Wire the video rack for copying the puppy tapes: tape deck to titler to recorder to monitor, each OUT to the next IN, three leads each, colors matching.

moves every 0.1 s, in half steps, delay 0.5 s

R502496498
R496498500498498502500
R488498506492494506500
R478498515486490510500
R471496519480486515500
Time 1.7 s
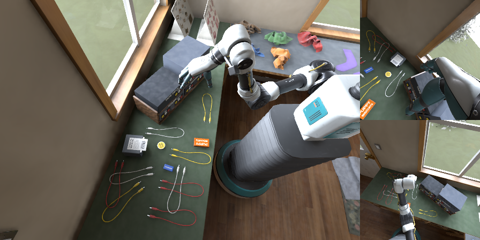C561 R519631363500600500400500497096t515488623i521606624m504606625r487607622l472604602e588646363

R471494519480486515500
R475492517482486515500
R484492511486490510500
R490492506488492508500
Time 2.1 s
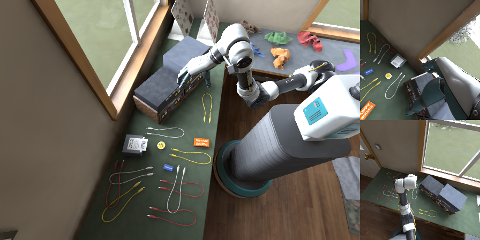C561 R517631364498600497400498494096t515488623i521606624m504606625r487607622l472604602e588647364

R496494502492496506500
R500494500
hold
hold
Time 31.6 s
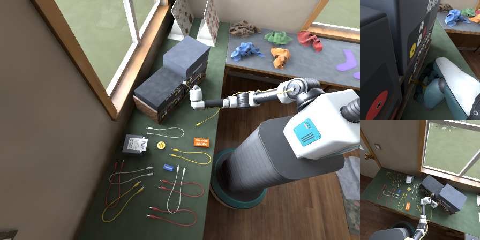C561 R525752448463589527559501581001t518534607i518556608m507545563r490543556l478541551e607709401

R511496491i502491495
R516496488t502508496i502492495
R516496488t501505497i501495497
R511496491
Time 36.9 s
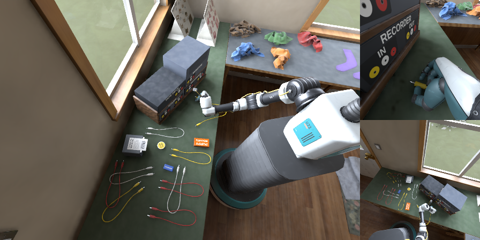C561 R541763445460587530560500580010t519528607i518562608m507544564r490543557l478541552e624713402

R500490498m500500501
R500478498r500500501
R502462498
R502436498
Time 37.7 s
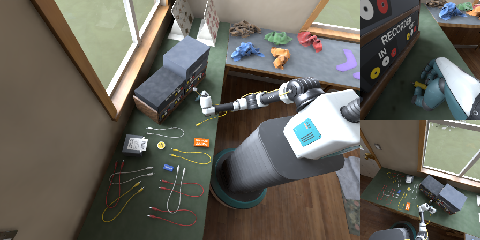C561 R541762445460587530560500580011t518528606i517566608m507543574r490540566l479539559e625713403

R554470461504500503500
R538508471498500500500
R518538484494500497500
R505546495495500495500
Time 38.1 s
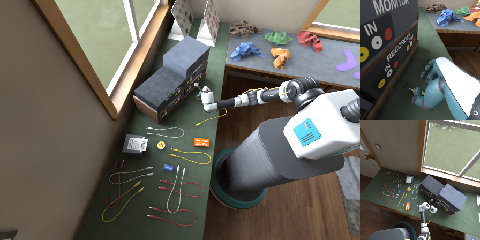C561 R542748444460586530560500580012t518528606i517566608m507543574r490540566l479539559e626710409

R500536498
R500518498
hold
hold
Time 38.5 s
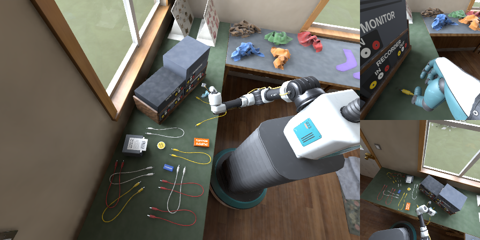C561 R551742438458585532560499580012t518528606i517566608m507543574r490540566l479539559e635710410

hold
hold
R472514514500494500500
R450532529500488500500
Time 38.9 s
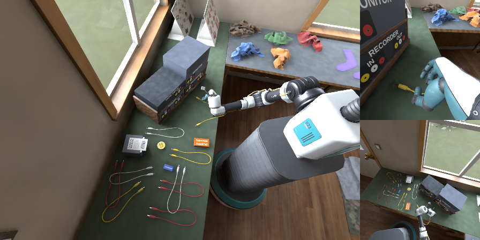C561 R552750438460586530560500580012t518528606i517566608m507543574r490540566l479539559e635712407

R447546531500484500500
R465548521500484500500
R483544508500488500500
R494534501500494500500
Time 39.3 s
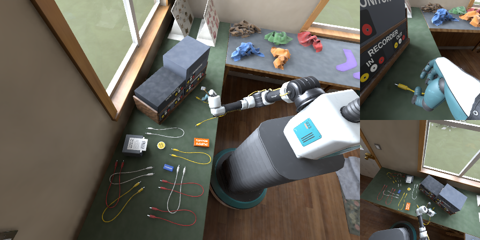C561 R552750438459586530559500580012t518528606i517566608m507543574r490540566l479539559e636712407

R500524498
R500516498
R500510498
R500506498
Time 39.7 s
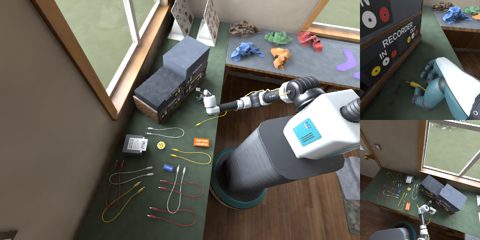C561 R543760443457587525551500586011t518528606i517566608m507543574r490540566l479539559e630713405

hold
hold
Rt499505500i500495500
hold
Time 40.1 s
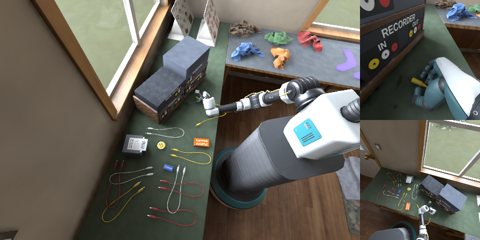C561 R543764443457587525550500587011t518528606i517566608m507543574r490540566l479539559e630713404

hold
Rt500502500i501495500
Ri501495500
Rt500502500
Rt500503500i499500500
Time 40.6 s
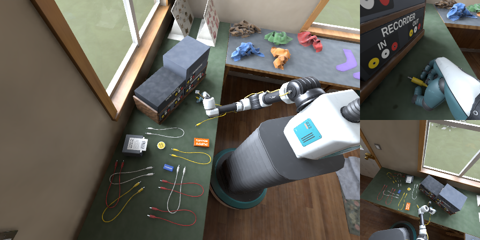C561 R543764443457586525550500587008t518530606i518564608m507543574r490540566l479539559e630714403

Rt500502499i500498499m500500499
Rt500505497i501494497m500500497r500500497l500500498
Rt500507496i502491496
Rm500500497r500500497l501500497
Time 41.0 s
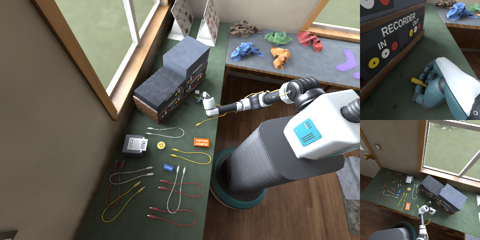C561 R543764443457587525550500587003t518533606i519558608m507543574r490540566l479539559e630714403

Rt500508496i501492496m500500497r500500497
Rm500500497l501501498
Rt501508497m500500497r500500497l500500498
Rm500500497r500500497l500500498
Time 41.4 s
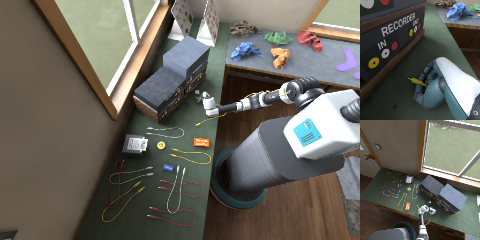C561 R543765443457587525550500587001t518534605i519556607m507543572r490540564l478540558e630714403

hold
R500492498m500500497r500501497l500501498
R498480498
R486464498498506498500t501507497i502493497m500501498l500501498
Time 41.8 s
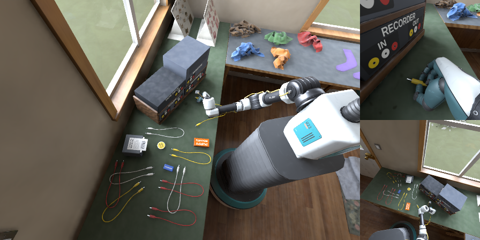C561 R543765443457587525550500587000t518535605i519556607m507543568r490540561l479540555e630714403

R468452496497514495500t501504498i501495498m500501498r499501499
R454450494497518495500t500503499i500496498l500501499
R456458494497518494500i500496498r499502499
R466466495499514496500
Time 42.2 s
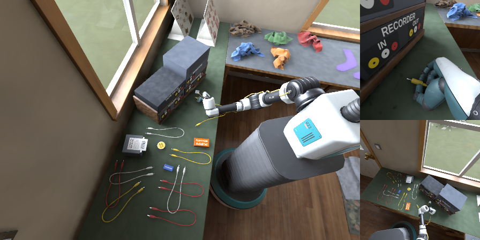C561 R543764443457587525550500587000t518535606i519556607m507543565r490541558l479540553e630714403

R476474497499510496500m500500501r500501500
R486482498498506498500
hold
hold
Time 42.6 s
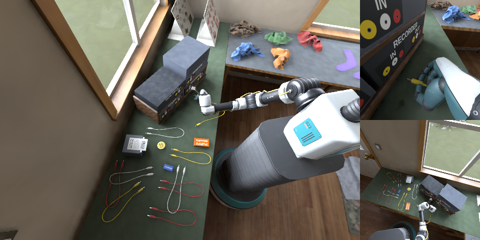C561 R537756443461588527557501582001t518534606i518557608m507544563r490542556l478542551e623713403

hold
R493494505502502502500
R486494512504502503500
R482494516504502503500
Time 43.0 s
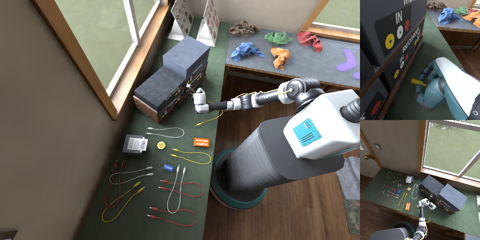C561 R532752442465589528562500578001t517534606i519557608m507544564r490543556l478542551e613711400

R482494516502502502500
R484494512502502502500
R488494511
R491498507
R491496505
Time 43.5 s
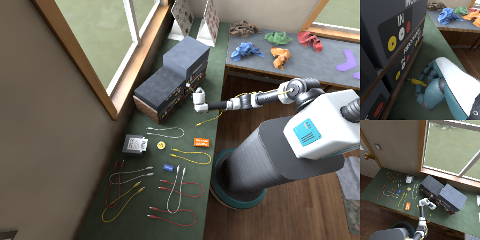C561 R531752443464589529563500578001t517534606i519557608m507544564r490543556l478542551e612711400

hold
R500496500
hold
hold
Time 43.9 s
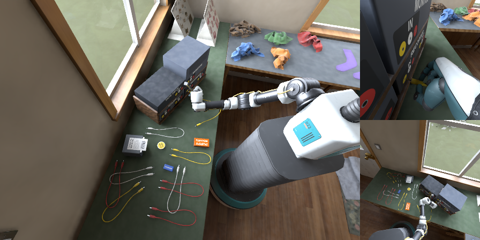C561 R528752446464588530564500577001t517534606i519557608m507544564r490543556l478542551e608710400

hold
Rt502505498i501495497r500500501
R498496500t503509496i502491495m500500501l501499501
R494496503500502500500t503513493i503488492
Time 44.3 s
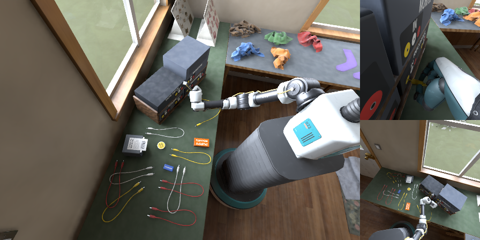C561 R526752447464588530564500577001t517534606i519557608m507544564r490543556l478542551e607709399

R489496505m500500499r500500499
R489494505500504500500t503516492i503485491l500501499
R489494505t503518490i504483489m500501499
R487494504500504500500t504521487i505481486
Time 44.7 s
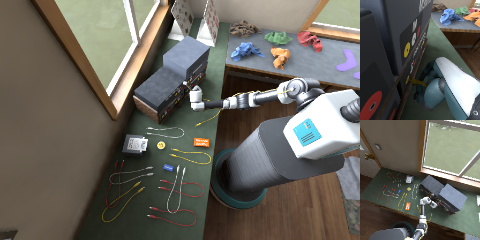C561 R527752447464588530564500577001t517534606i519556608m507544564r490543557l478542551e607709399

R487494506t504523485i505478483
R485494508t505525483i506476481
R483494510502502502500t505526482i506475479
R483494508t506526482m500500499
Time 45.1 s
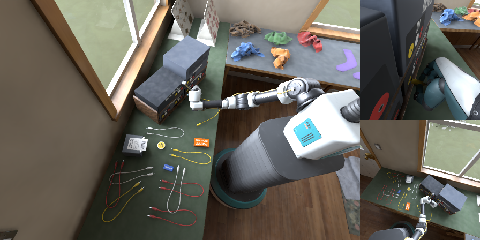C561 R525752448465588531565500576000t517535606i519556608m507544563r490543556l478542551e605708399

hold
R487492506
hold
hold
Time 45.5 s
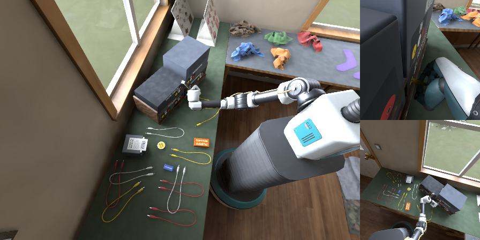C561 R524752449465588531566500575000t516536606i518557608m507545563r490543556l478542551e602708398

R494492503500496500500
R498494502500494500500
R504494499500494500500
R508494497500494500500
hold
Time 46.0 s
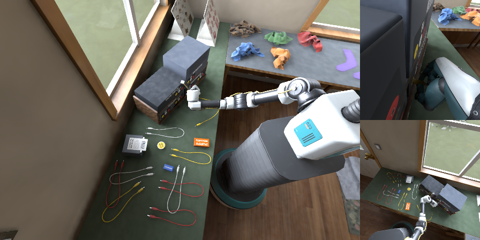C561 R524752449465588532567500574000t516536605i518557608m507545562r490543556l478542551e601707397

Rt505526480i506475479
hold
hold
Rt502514491i503486491
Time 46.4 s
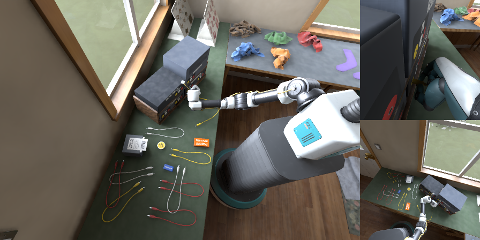C561 R524752449464588531565500576000t516536606i519557608m507545562r490543556l478542551e603708398

Rt500499500i500499500
Rt500498500i500502500
Rt500496500i500504500
Rt500492499i499509499m500499503r500499502l500499501
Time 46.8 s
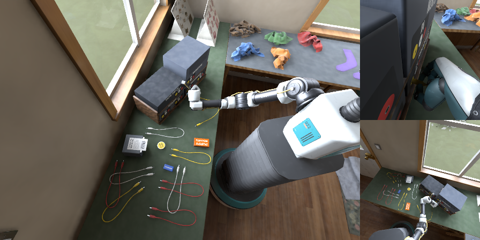C561 R524752449464588530564500577000t517536606i519557608m507545562r490543556l478542551e604708399

Rt500492500m500499506r500499504l500500503
Rt500497501l500499503
Ri500501500m500500506r500499506l501498506
Rt500502500m500500506r500499505
Rr500499505l500500503
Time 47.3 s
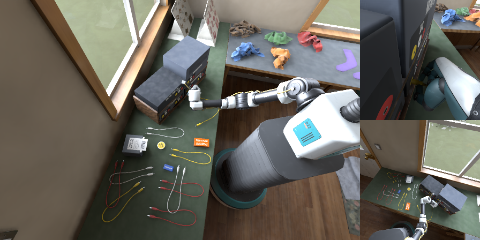C561 R525751449464588530564500577005t517532606i518559608m507545562r490543556l478542551e604708399

Rm499500503r500500502l500500502
R502494498r500500502
R507486495r500500501
R511476491
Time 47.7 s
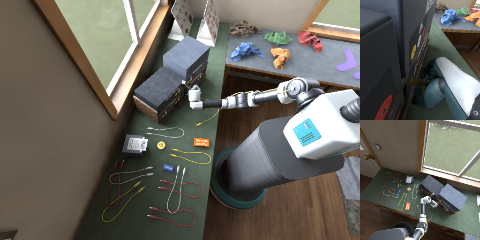C561 R525752449464588530564500577013t517527607i517566608m507544569r490541561l478540555e604708399

R523458479500498500500
R542436461500492500500
R549432448502482502500
R543448449502470502500
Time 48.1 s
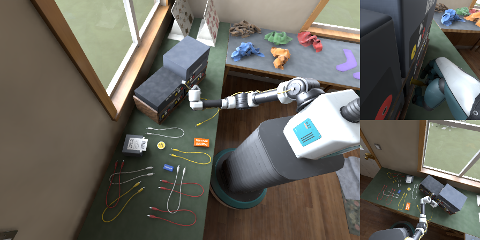C561 R525751449464588530564500577011t517528606i518566608m506544574r490541566l478540559e604708399

R528472455502462502500
R518486460502458500500
R512492459502458500500
R512494459502458500500
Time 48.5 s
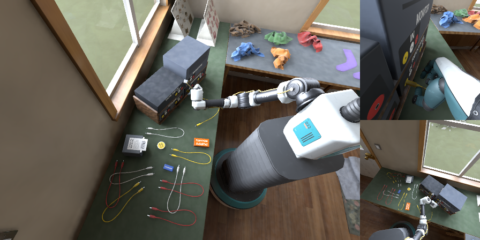C561 R528745445463588530562500578011t517528606i518566608m506544574r490540566l478539559e610709402

R514494457502458502500
R518496454502456502500
R523502453502456502500
R529508451500458502500
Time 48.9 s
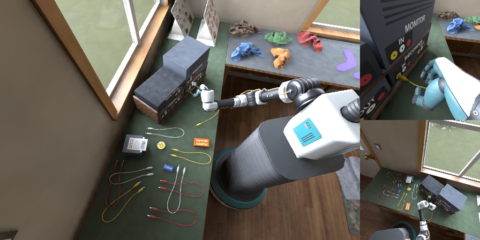C561 R534738436456587522543499590011t517528606i518566608m506544574r490540566l478539559e623711407

R535516452498458500500
R539528453498458500500
R538536457498456500500
R534540458496456499500
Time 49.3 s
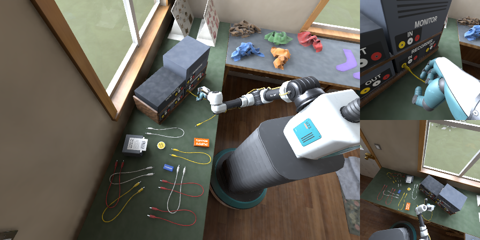C561 R537737428451587510517498599011t517528606i518566608m506544574r490540566l478539559e634710410

R527532463496460499500
R523528467498466500500
R516518474500474502500
R511512481500480502500
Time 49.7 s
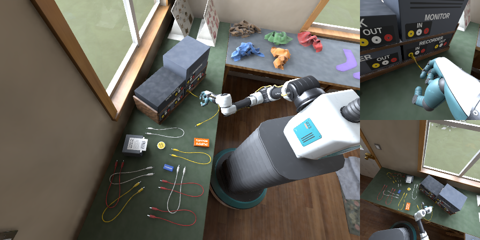C561 R543740419450587496489499599011t517528606i518566608m506544574r490540566l478539559e648707414

R506506487500488500500
R503502492500494500500
hold
hold
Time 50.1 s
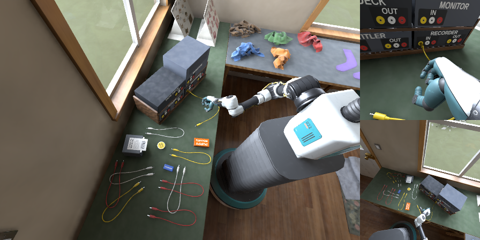C561 R549747411454587481463500593011t517528606i518566608m506544574r490540566l478539559e658702418

hold
hold
hold
R496498499
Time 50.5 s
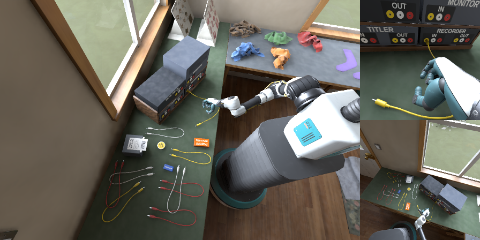C561 R551750408455586477454500589011t517528606i518566608m506544574r490540566l478539559e661701418

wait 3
B500500501
B495499511
B487496528
R500498498 B479493546
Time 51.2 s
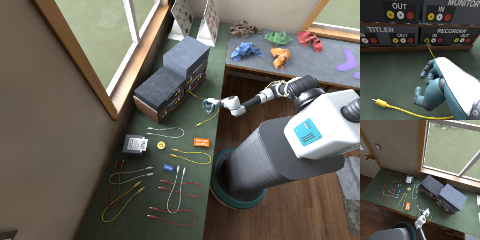C561 R550750409455586477454500589011t517528606i518566608m506544574r490540566l478539559e661700419

B475491556
B475491557
B479493547
B487496530
hold
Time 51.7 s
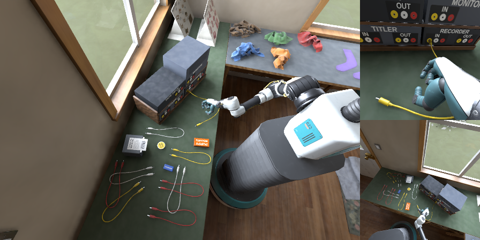C561 R549750406456586475451500587011t517528606i518566608m506544574r490540566l478539559e660700420

hold
hold
hold
hold
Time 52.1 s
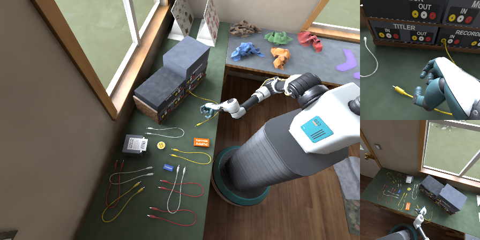C561 R547750396460586469439500579011t517528606i518566608m506544574r490540566l478539559e654701425

hold
hold
hold
hold
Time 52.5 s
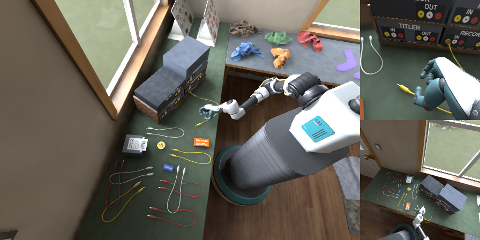C561 R546750393461586468437500578011t517528606i518566608m506544574r490540566l478539559e653701425

R494496492506504502500
R492488487509508503500
R497460490511500506500
R503438497509490505500
